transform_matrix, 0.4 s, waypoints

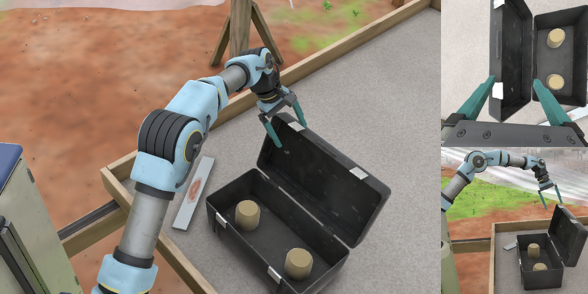R 769 -468 1167, -2 -46 -89, -61 71 -35, 80. Camera -135 -355 2027, 69 6 -72, 10 -99 2
matrix: -0.791 -0.612 -0.019 0.769 -0.538 0.709 -0.456 -0.468 0.292 -0.350 -0.890 1.167; gripper: 0.080

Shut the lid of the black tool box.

matrix: -0.753 -0.658 -0.005 0.761 -0.572 0.659 -0.489 -0.543 0.325 -0.365 -0.872 1.169
